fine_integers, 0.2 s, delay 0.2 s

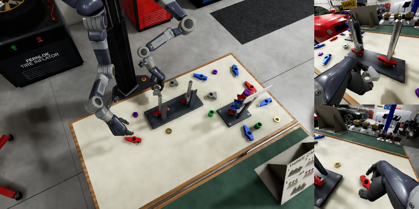R 472 -421 109, 16 44 -88, 94 -35 0, 32, tips 15 14 124, 15 79 125, 7 44 74, -10 40 66, -22 39 60. L 399 -121 86, 22 -45 -86, -90 -43 0, 19, tips 15 -23 124, 15 -69 125, 7 -45 63, -10 -41 57, -22 -42 51. Base. Camera 877 -613 1094, -35 35 -87, 74 67 -2
47219,-42087,10938,-23006,-16025,-5792,3218,1531,1417,12424,1467,7904,12538,666,4367,7380,-963,4013,6599,-2157,3893,5970,39898,-12077,8639,23642,-14858,6371,1925,1507,-2269,12418,1519,-6891,12532,659,-4496,6272,-994,-4127,5651,-2178,-4157,5128,0,0,0

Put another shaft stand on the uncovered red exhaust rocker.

47223,-42104,10962,-23007,-16029,-5797,3209,1540,1427,12426,1470,7897,12537,667,4368,7391,-965,4018,6605,-2123,3937,5936,42639,-14366,17240,26236,-10115,8175,402,1705,-4573,11815,1834,-4673,11826,660,-4498,6325,-1061,-4299,5580,-2166,-4221,5069,-8,-4,5
